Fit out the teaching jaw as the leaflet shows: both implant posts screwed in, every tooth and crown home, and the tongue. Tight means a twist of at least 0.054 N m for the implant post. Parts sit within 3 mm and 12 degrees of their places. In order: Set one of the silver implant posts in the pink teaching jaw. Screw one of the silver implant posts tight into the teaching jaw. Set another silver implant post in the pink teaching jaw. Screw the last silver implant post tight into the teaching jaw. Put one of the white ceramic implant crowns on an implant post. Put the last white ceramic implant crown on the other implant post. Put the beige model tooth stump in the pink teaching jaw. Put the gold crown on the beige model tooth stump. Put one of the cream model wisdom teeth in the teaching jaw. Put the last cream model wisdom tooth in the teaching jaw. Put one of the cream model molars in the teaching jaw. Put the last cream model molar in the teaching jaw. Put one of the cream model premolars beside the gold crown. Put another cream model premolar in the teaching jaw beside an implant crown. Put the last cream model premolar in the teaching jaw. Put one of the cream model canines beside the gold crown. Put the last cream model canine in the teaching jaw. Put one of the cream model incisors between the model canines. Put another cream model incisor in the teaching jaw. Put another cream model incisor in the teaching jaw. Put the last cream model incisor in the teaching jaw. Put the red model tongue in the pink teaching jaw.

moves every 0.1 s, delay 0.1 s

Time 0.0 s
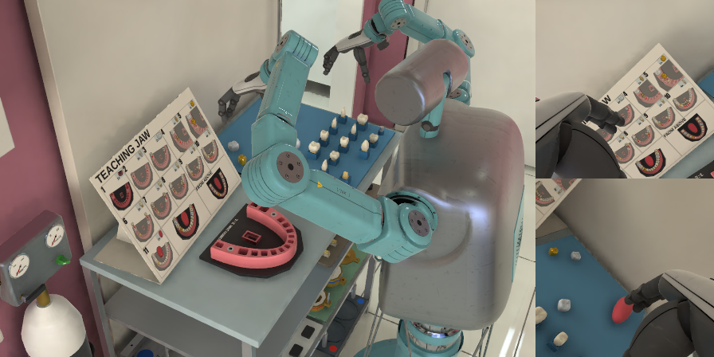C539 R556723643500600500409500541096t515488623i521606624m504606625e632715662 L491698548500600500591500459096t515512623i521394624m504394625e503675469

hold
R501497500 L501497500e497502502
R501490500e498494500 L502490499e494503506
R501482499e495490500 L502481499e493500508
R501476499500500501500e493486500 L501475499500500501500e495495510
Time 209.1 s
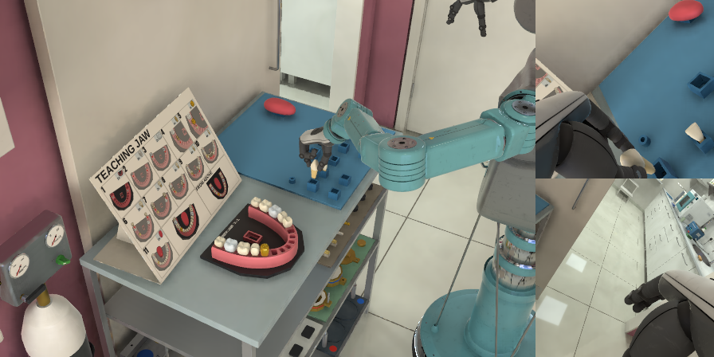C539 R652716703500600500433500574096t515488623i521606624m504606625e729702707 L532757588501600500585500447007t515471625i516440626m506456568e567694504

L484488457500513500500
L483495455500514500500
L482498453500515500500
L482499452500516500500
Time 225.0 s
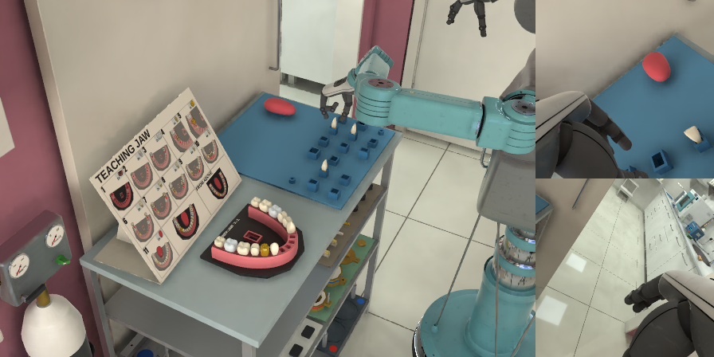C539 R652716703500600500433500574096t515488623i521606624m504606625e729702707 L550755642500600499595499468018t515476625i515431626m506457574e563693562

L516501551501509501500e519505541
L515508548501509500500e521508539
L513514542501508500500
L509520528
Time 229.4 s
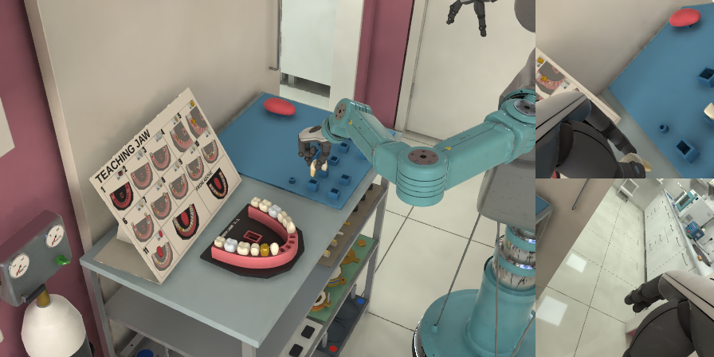C539 R652716703500600500433500574096t515488623i521606624m504606625e729702707 L529750574500600501580501440002t515467625i516444625m506455565e574694493

L485500447499502500500
L484501447500502500500
L484501447500502500500
L484500447500502500500
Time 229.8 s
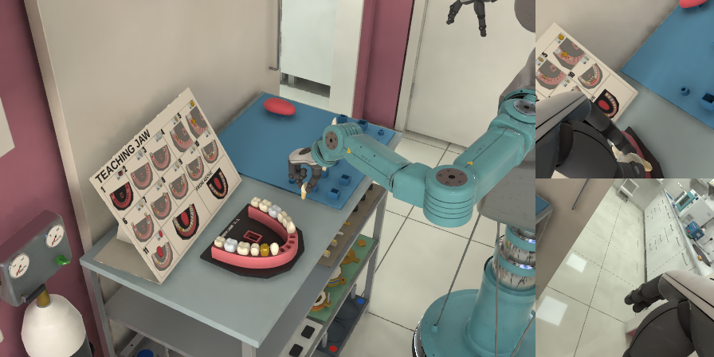C539 R652716703500600500433500574096t515488623i521606624m504606625e729702707 L522750551500600501578501438002t515467625i516444625m506455565e585696481

L485500448499502500500e518504489
L487500454499502500500e513505492
L489500462500502500500e509503495
L492503471e505501497
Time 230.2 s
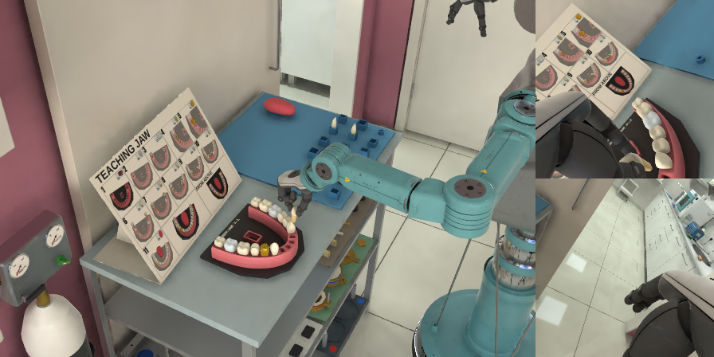C539 R652716703500600500433500574096t515488623i521606624m504606625e729702707 L516750531500600501577500436002t515467625i516444625m506455565e593697475

L494504479e503501499
L497504489499501500500
hold
hold
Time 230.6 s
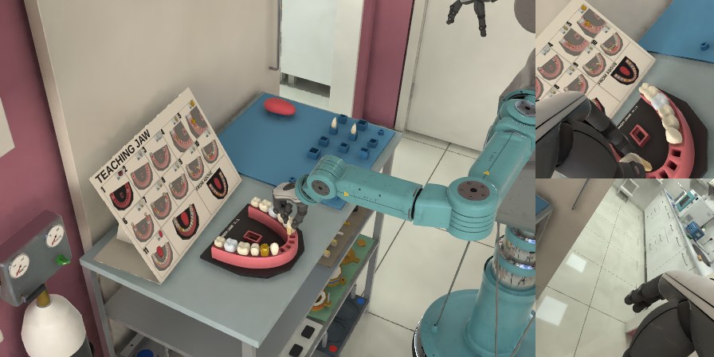C539 R652716703500600500433500574096t515488623i521606624m504606625e729702707 L513752524500600500576500435002t515467625i516444625m506455565e594698474

hold
L497501502497496497500
L495504503494493494500
L495512502495494495500
L498520500
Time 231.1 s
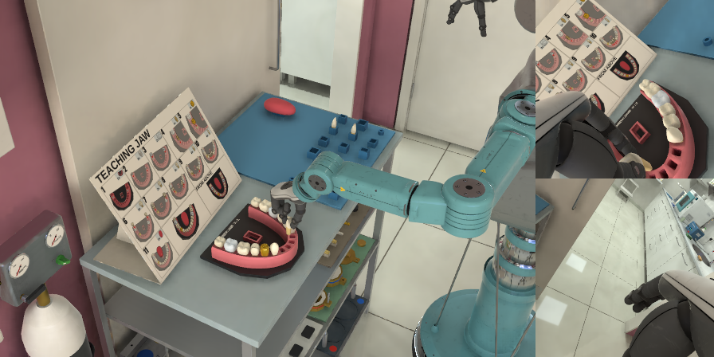C539 R652716703500600500433500574096t515488623i521606624m504606625e729702707 L513752524504600496579494439002t515467625i516444625m506455565e591697476

L500522499
L501520500
L500518501
L500517500
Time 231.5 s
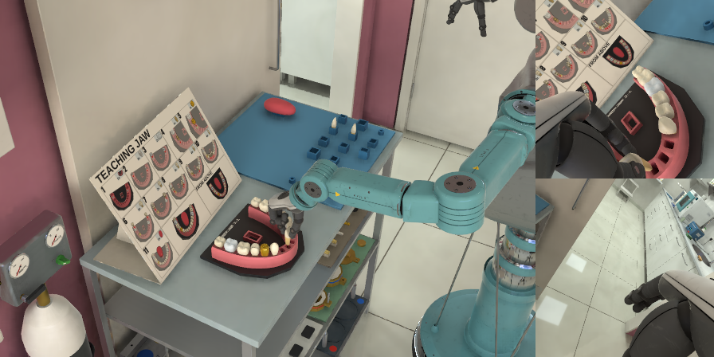C539 R652716703500600500433500574096t515488623i521606624m504606625e729702707 L512760524506600494580492440002t515467625i516444625m506455565e589697478

L500514500
L500511500
L500508500
L500506500
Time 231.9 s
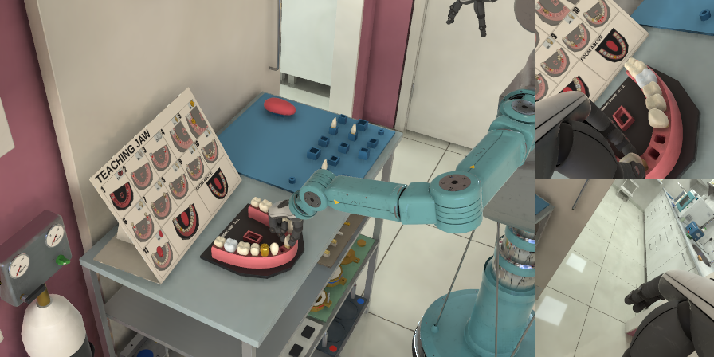C539 R652716703500600500433500574096t515488623i521606624m504606625e729702707 L512767524506600494580492440002t515467625i516444625m506455565e588697479

Lt501493498i501506499
hold
hold
hold
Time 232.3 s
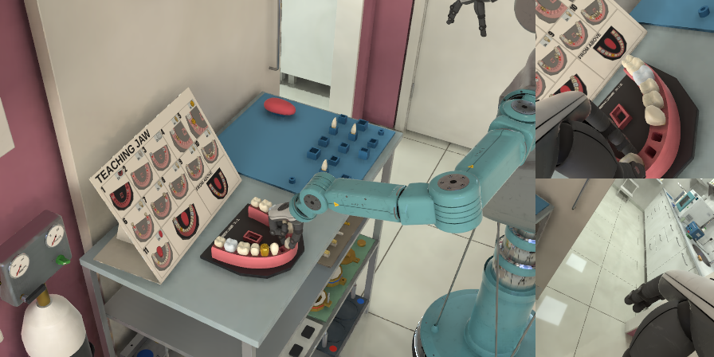C539 R652716703500600500433500574096t515488623i521606624m504606625e729702707 L512768524506600494580492440002t515467625i516444626m507455565e588697479

L500502500t501495498i500504498
Lt500498500i500501500
L500502500t500501500i500499500
Li500498500
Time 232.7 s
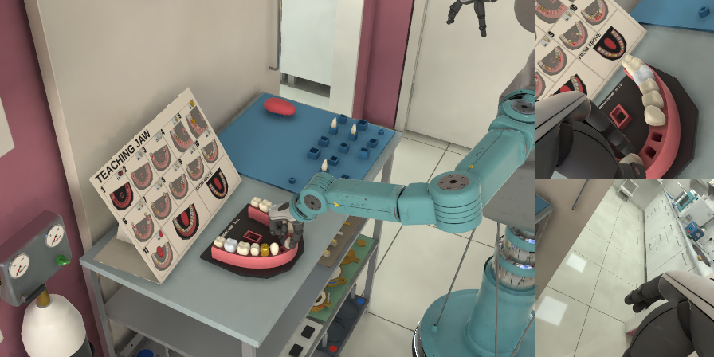C539 R652716703500600500433500574096t515488623i521606624m504606625e729702707 L512768524506600495580492440003t515468625i516444626m507455565e588698479

L499500500t500501500i500498500
L500497500t500502500i500497500
L500486500501500501500t500505500i499493500m500500501
L501476501502500502500t500510499i499488499m500499503
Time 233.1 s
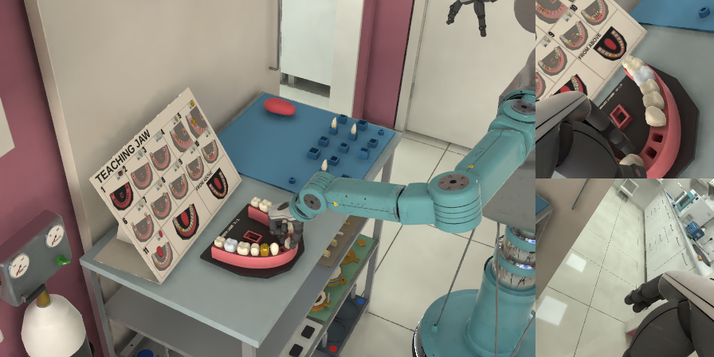C539 R652716703500600500433500574096t515488623i521606624m504606625e729702707 L512767524506600495580492440007t515470625i516441626m507455565e588697479

L505471510502500502500t500506500m500499504
L509473521501500502500t500502500i499494500m500501506
L513482532501499502500
L516492539502499502500m500501504
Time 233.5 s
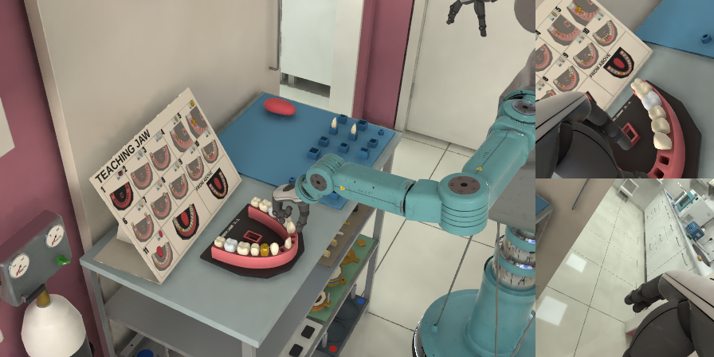C539 R652716703500600500433500574096t515488623i521606624m504606625e729702707 L515756530503600497580496440019t515477625i515430625m507456571e591697477

L518498546502499502500i500501500
L520500550502498502500
L521500552
L521500552501498500500
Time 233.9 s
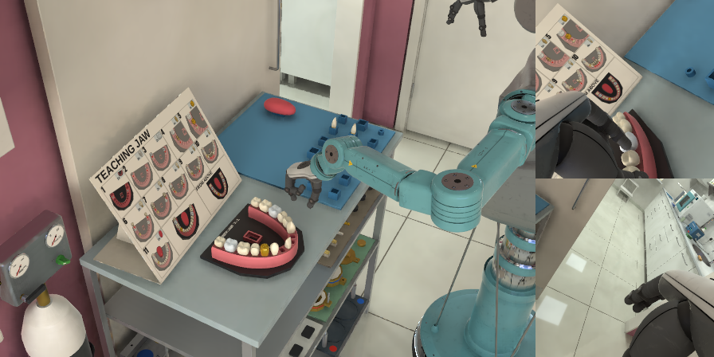C539 R652716703500600500433500574096t515488623i521606624m504606625e729702707 L523755550500600499582500442018t515476625i515430626m507456574e588697479

L521500553
L521500553500498500500e471495527
L521500553e471493531
L520499553500499500500e470494538
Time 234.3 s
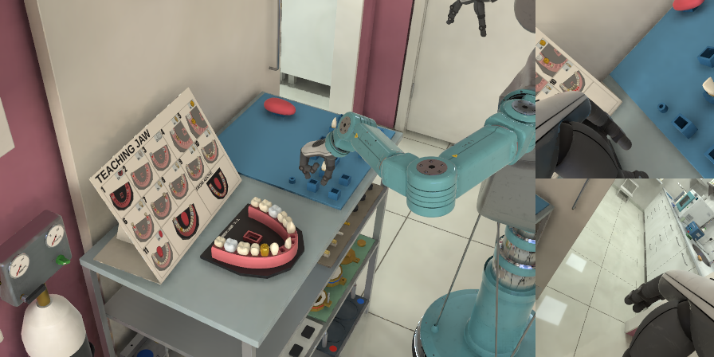C539 R652716703500600500433500574096t515488623i521606624m504606625e729702707 L532755572499600499583500444018t515476625i515430626m507456574e578696488

L521501553500498500500e471496541
L521500553e473496546
L521500552501498500500
L521500552
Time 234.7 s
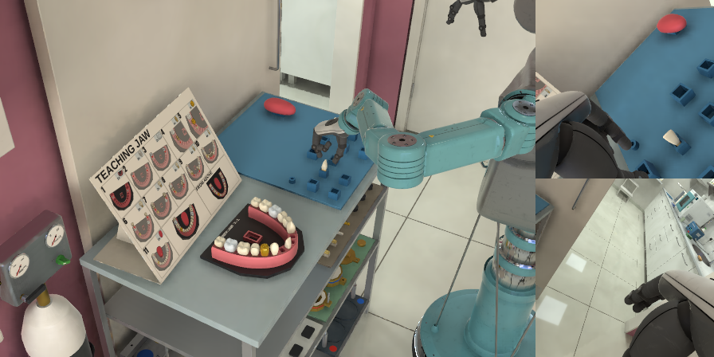C539 R652716703500600500433500574096t515488623i521606624m504606625e729702707 L542755594499600499584500446018t515476625i515430626m507456574e567694506

L521501553500498499500
L520500553e487498557
L521500553500499500500e492498558
L521500552501499501500e497499557
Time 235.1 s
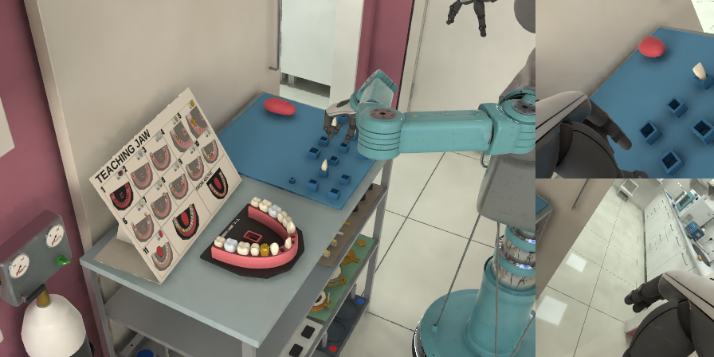C539 R652716703500600500433500574096t515488623i521606624m504606625e729702707 L551755616500600499586500448018t515476625i515430626m507456574e560693529

L521500552501498500500
L520501551500498500500
L520507549
L517514543e511509546
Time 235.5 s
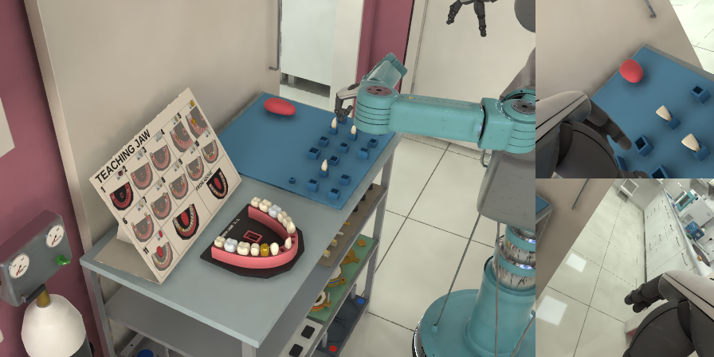C539 R652716703500600500433500574096t515488623i521606624m504606625e729702707 L560756638500600499587500451018t515476625i515430626m507456574e561694553

L511520529501499500500e510510533
L506522515
L502514505
L500505501
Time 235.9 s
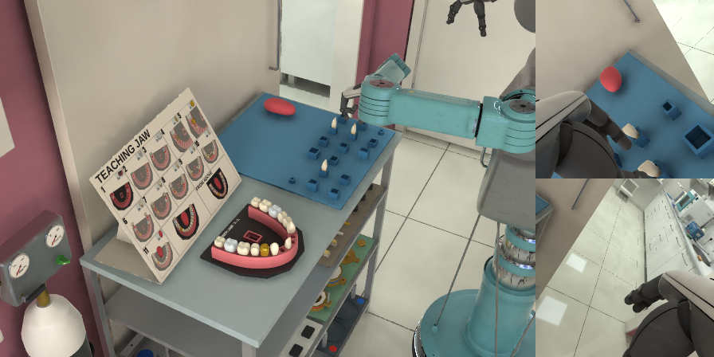C539 R652716703500600500433500574096t515488623i521606624m504606625e729702707 L565764648500600500587500451018t515476625i515430626m507456574e565698567

L500501500
hold
L500501499t500496500i500504500
L501506499t500494500i500506500
